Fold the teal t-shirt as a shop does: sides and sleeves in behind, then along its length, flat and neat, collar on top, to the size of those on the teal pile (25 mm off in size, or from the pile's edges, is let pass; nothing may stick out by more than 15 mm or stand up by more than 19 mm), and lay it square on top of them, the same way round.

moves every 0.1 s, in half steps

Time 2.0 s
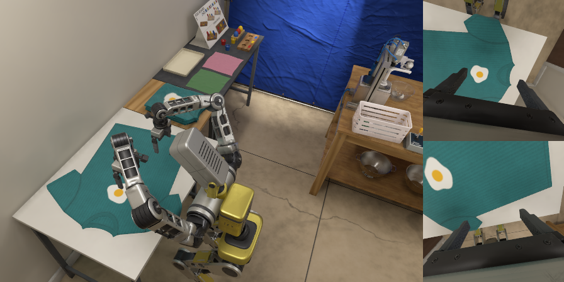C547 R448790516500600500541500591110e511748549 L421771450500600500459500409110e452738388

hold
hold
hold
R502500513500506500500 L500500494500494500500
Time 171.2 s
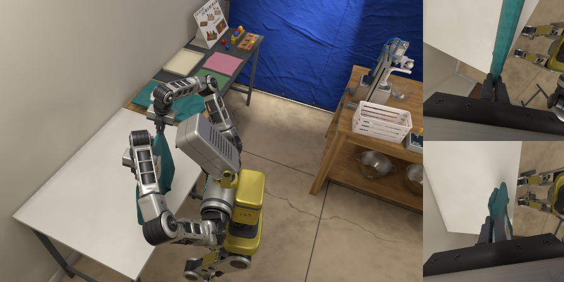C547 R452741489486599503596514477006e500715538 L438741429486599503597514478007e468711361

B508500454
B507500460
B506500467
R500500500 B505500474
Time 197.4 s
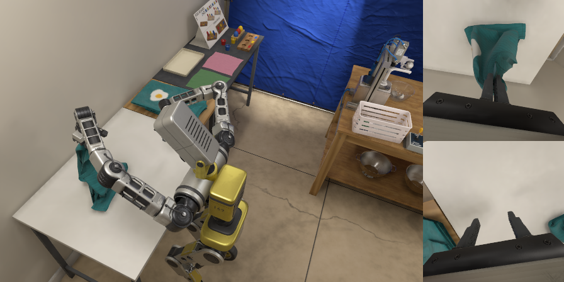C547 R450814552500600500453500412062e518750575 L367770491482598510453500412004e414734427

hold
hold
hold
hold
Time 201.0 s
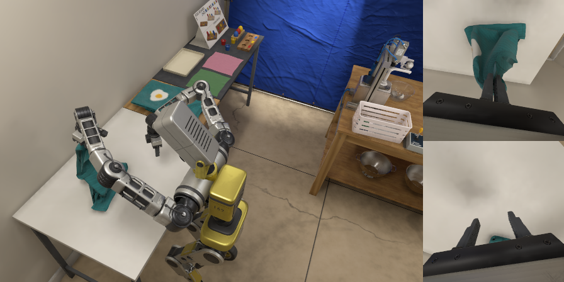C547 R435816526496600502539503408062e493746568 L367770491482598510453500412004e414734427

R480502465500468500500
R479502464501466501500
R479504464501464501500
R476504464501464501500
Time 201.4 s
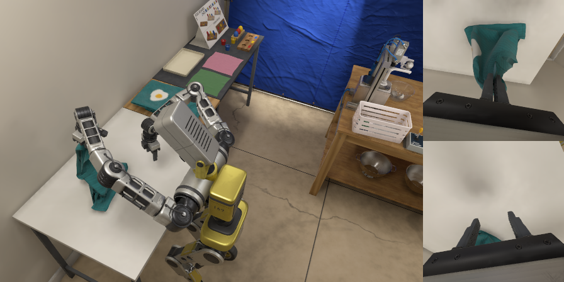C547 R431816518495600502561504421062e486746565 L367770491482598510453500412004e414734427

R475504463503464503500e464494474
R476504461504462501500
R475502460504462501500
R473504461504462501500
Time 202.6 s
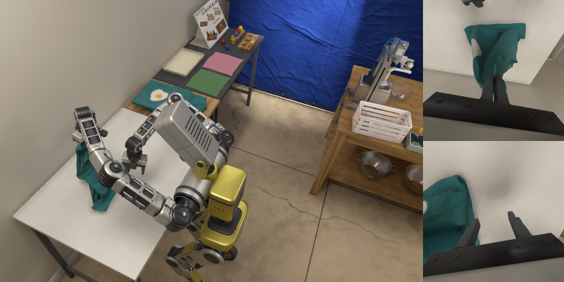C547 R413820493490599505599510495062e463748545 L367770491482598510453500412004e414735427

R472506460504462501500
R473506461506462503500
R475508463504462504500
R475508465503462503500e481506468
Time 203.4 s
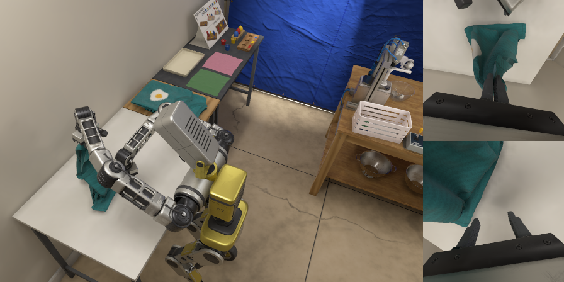C547 R403823478485599504587511549062e454753531 L367770491482598510453500412004e414734427

R478508474504470501500
R478508477504474501500
R478510479504474501500
R478510479506474500500
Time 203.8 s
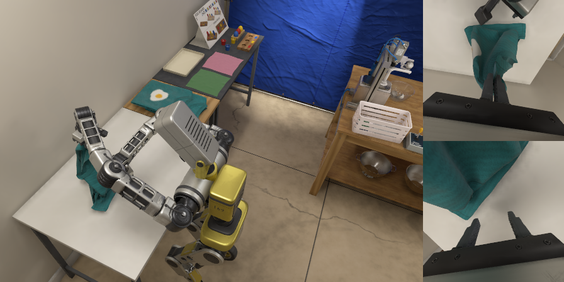C547 R398825472484599505574509566062e451755525 L367770491482598510453500412004e414734427

R477510481506476500500
R478510482504476501500
R477512484504476501500
R477510487504478501500
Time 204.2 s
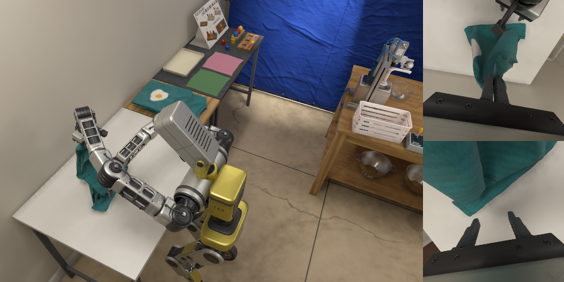C547 R393827469483598505561507579062e449758519 L367770491482598510453500412004e414734427

R477510487504478501500
R478512488504480501500
R480512489504480501500
R483510489503480500500
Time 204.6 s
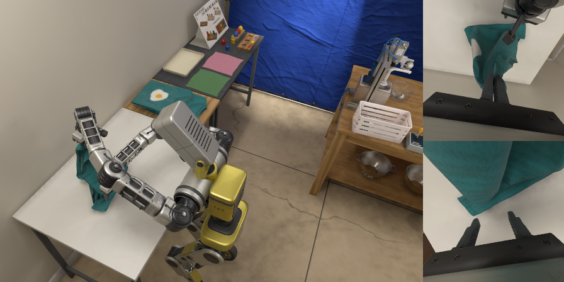C547 R388829466482598506548504587062e448761514 L367770491482598510453500412004e414734427

R481510491503482500500
R481510491504482501500
R483510492504484501500
R486508492503484500500
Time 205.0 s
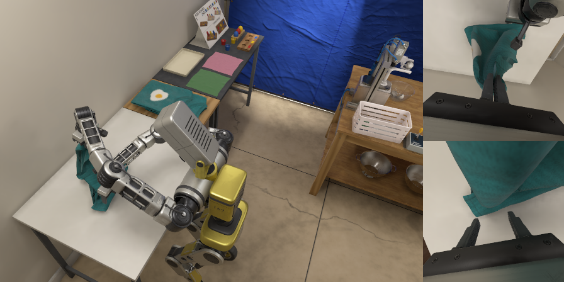C547 R385832464481598506536502593062e447764509 L367770491482598510453500412004e414734427

R486508495503486500500
R486508495501486501500
R487508496501488501500
R493504496501492501500
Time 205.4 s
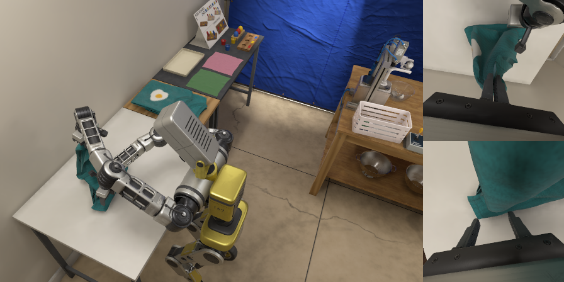C547 R382833463480598505527500596062e447766506 L367770491482598510453500412004e414734427

hold
hold
hold
R499510501
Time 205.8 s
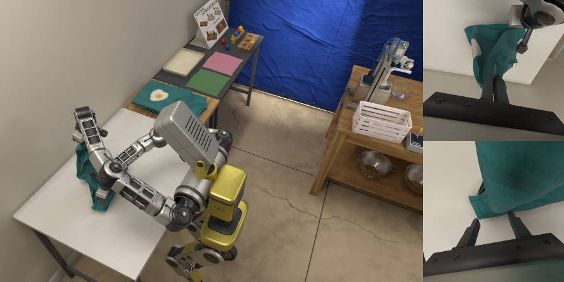C547 R381833463480598505525500597062e447766506 L367770491482598510453500412004e414734427

R496520502
R494528500
R494532500
R494536500
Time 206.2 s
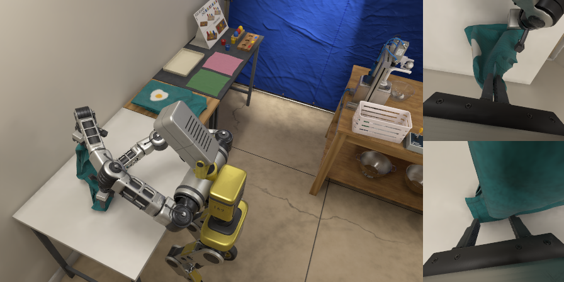C547 R380840463480598505525500597062e447770504 L367770491482598510453500412004e414734427

R494534500
R496530502
R496522502
R497514500
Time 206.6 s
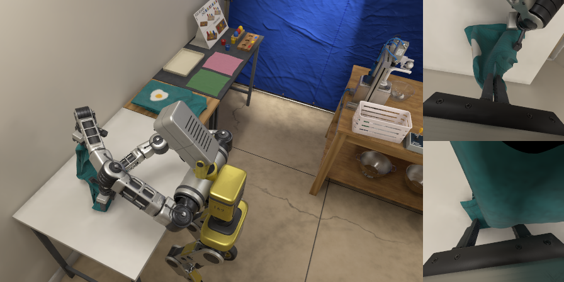C547 R379845463480598505525500597062e447774502 L367770491482598510453500412004e414734427

hold
hold
R500502500500500500490
R500502500500500500490
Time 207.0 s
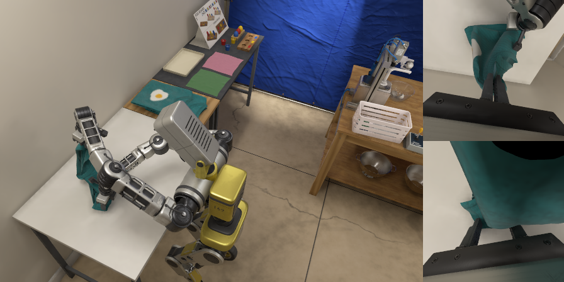C547 R379845463479598505525500597052e447774502 L367770491482598510453500412004e414734427

hold
hold
R503502500500500500493
hold
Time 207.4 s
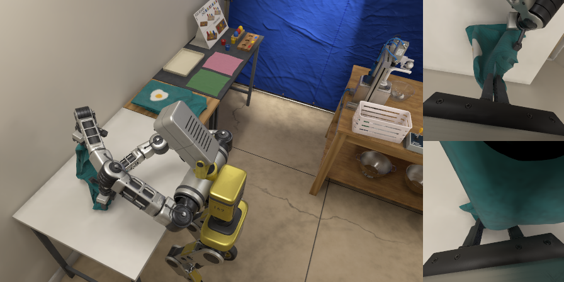C547 R379845463479598505525500597045e447774502 L367770491482598510453500412004e414734427

hold
R500502500
R500502500501500499493
hold
hold
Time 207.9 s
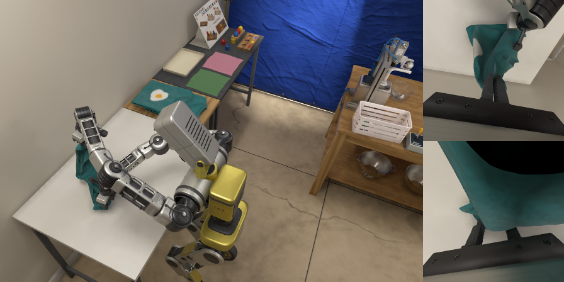C547 R379845463480598506525500597038e447774502 L367770491482598510453500412004e414734427

hold
R500502500500500500493
hold
hold
hold
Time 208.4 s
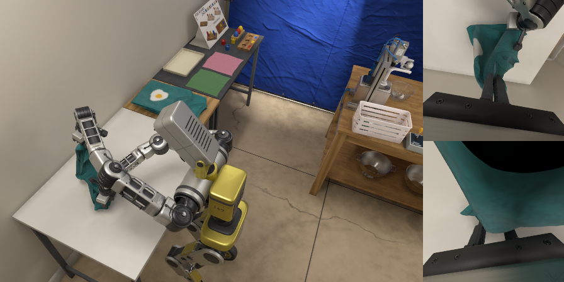C547 R379845463479598506525500597032e447774501 L367770491482598510453500412004e414734427

R501502501499500499493
hold
R500502500500500500500
R501502499
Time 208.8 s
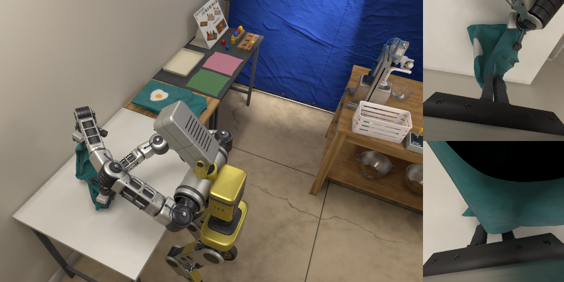C547 R379845463480598505525500597025e447774502 L367770491482598510453500412004e414734427

R501502499500500500492
hold
hold
hold
R500502500500500500493
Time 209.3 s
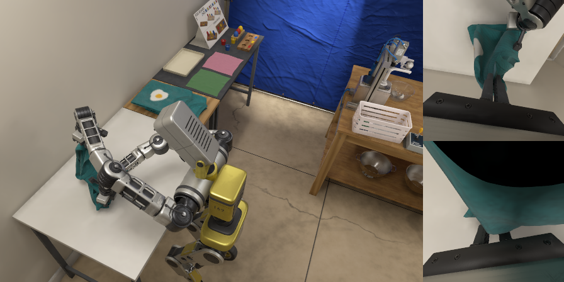C547 R379845463480598505525500597018e447774502 L367770491482598510453500412004e414734427

hold
hold
hold
R500502500500500500494
R500502500500500500494
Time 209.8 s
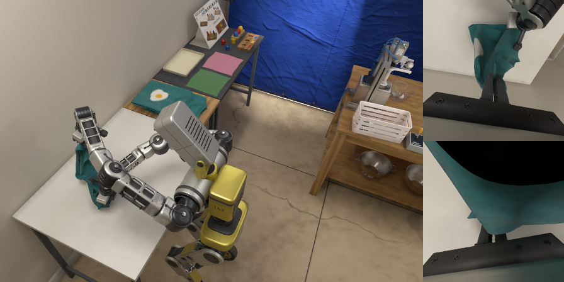C547 R379845463480598505525500597007e447774502 L367770491482598510453500412004e414734427

hold
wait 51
R510496498500500497500
R520488497
R527482495500500497500
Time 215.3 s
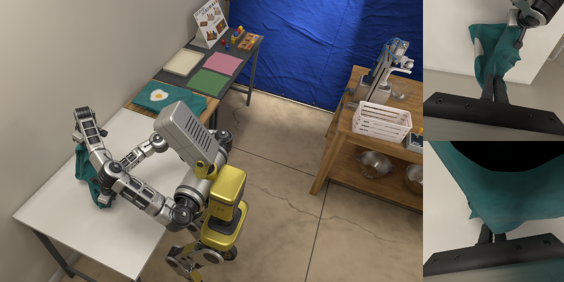C547 R382844463481598505525500597006e447773504 L367770491482598510453500412004e414734427

R528480496498500496500
R532484498
R535488500498502496490
R540494502498502496500
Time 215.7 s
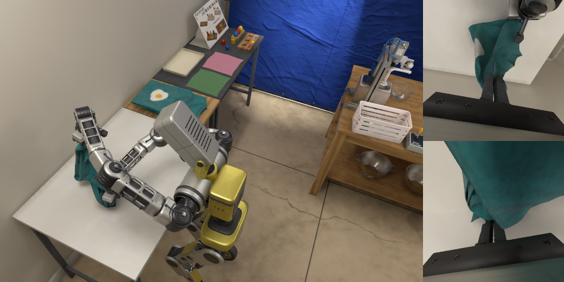C547 R389841462483598504526500597005e447769509 L367770491482598510453500412004e414734427

R541496503500504494500
R546496507500504494500
R550496511497502494500
R553496514497502494500
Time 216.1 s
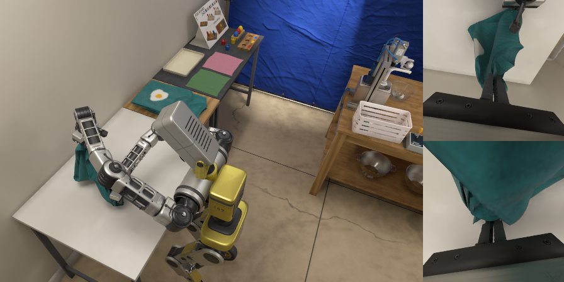C547 R399840464486599503528500596005e448766516 L367770491482598510453500412004e414734427

R557498515497504494500
R560498518500504494500
R559498522500504494500e513482539
R559500525498504493500e515482542
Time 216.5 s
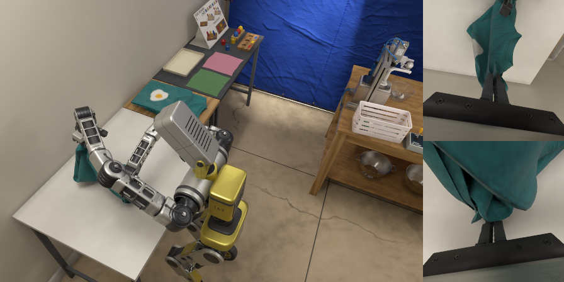C547 R411839468490599503530500595005e450762525 L367770491482598510453500412004e414734427

R559500528498504493500
R559498531498504493500
R555498532498504493500
R551498534498506496500
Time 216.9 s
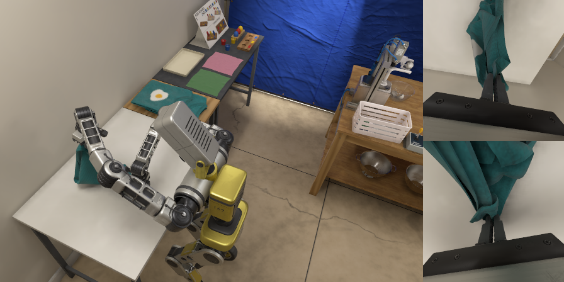C547 R423839475494600502533500594005e454760535 L367770491482598510453500412004e414735427

R549498535498506496500
R548498537498506496500
R545500537500506497500
R545500537500508497500
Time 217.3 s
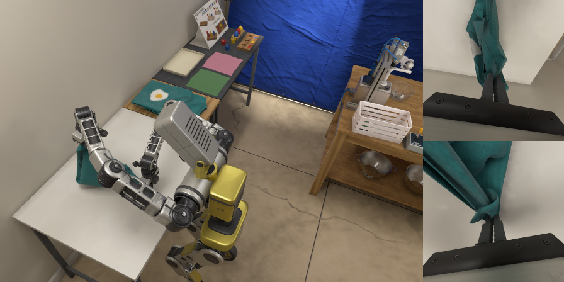C547 R433839483496600501538501593005e459758544 L367770491482598510453500412004e414735427

R545498537500508497500
R544498538500506497500
R541500538500506497500
R541500538500506497500e532492533
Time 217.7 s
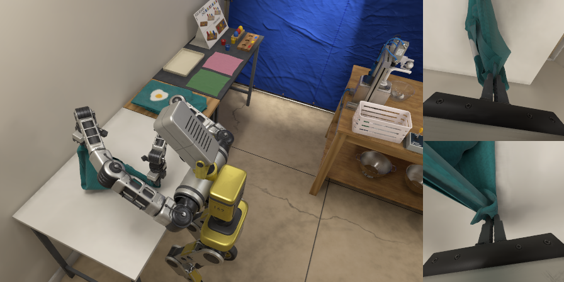C547 R442838491497600501542501591005e466757552 L367770491482598510453500412004e414735427

R539500537500506497500e534490531
R537500537498506496500
R535502536498506496500
R532502536501506496500
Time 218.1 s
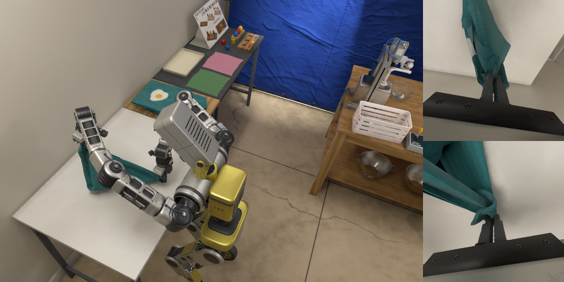C547 R449838498497600500546501589005e474755560 L368771492483598510452500412004e414735427

R529502533501504496500
R528502532500504494500
R526504530
R525504529501504496500
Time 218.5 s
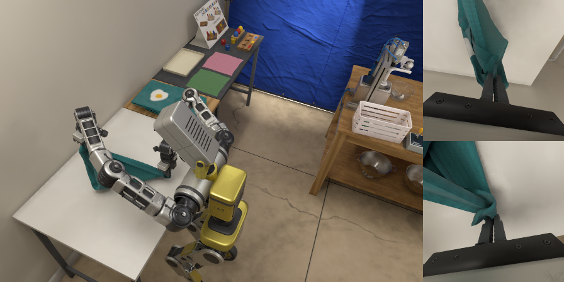C547 R454837505498600500548501588005e482755565 L368771492483598510452500412004e414735427

R522504526501504496500
R516504515
hold
hold
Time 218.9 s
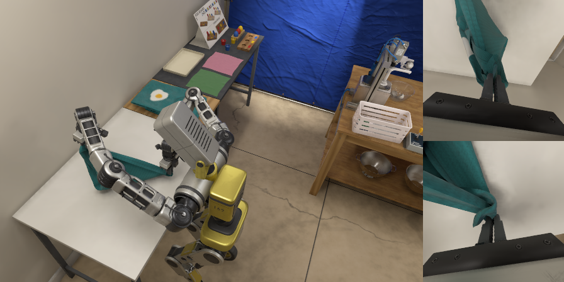C547 R455837507498600500549501587005e486755568 L368771492483598510452500412005e414735427

hold
hold
hold
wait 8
L494494497500498503507
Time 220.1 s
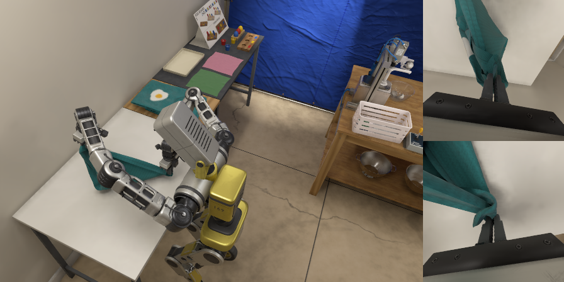C547 R455837507498600500549501587005e486755567 L368771492483598510452500412005e414735427

hold
hold
R499500501
R499500501 L500500500
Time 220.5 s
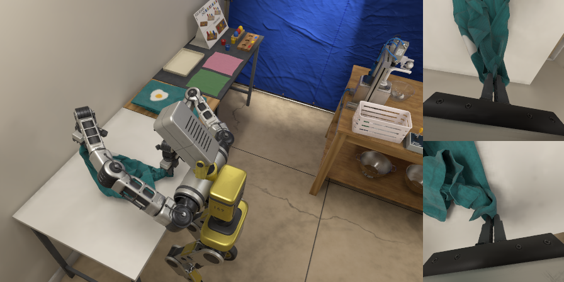C547 R456838508500600500549499587005e485756567 L367770491482598510453500412005e414735427

hold
hold
hold
hold
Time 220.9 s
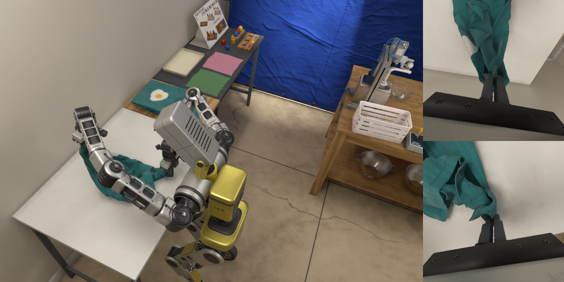C547 R456838508500600500549500587005e486756567 L367770491482598510453500412005e414735427

hold
hold
hold
hold
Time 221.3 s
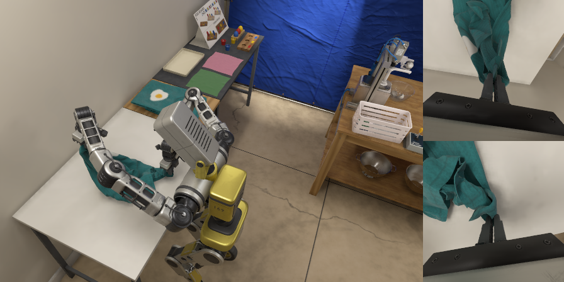C547 R456838508500600500549500587005e485756567 L367770491482598510453500412005e414735427

hold
hold
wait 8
R502510504
R505518510500500500515
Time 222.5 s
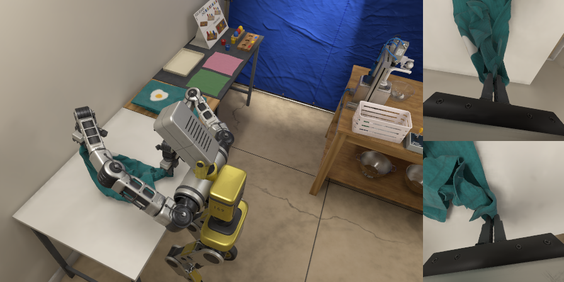C547 R456839508500600501549499587006e486756568 L367770491482598510453500412005e414735427

R506520511
R505516510499500501527
R504508507
R503500506500502500510
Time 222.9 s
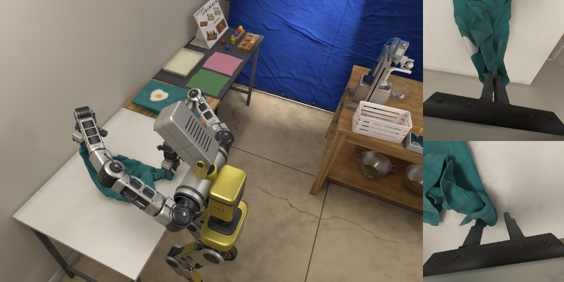C547 R457842510500600500549500587055e488758569 L367770491482598510453500412005e414735427

R500488503500504500500e501486496
R499480501500510500500e504482498
R499474499500520500500
R499470499500528500500
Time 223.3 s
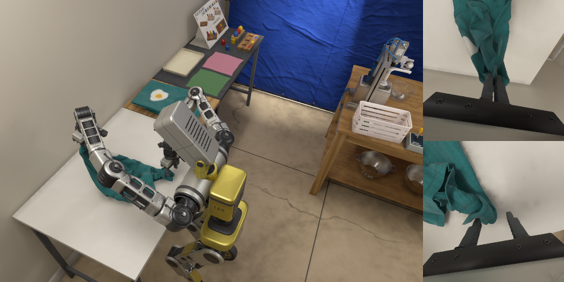C547 R457837510500600500558500581055e489755569 L367770491482598509453500412005e414735427

R500470497500532500500
R500472497500534500500
R497474497500534500500
R496476496500534500500
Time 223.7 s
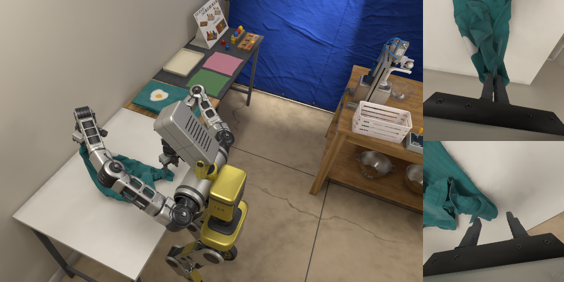C547 R457831510500600500577500564055e490753569 L367770491482598509453500412005e414735427

R496482496500534500500
R496486496500534500500
R494490495500534500500
R496492493500534500500e491488492
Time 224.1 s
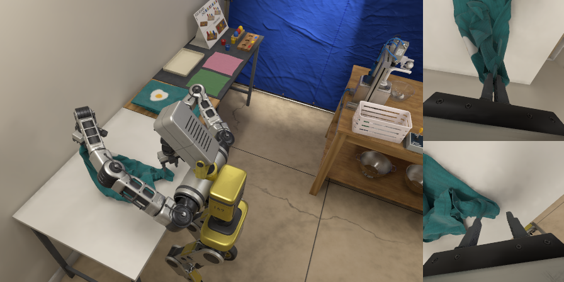C547 R456829509500600500590500543055e490751569 L367770491482598509453500412005e414735427

R494494492500536500500
R491494492500536500500
R490496490500536500500
R490496488500534500500
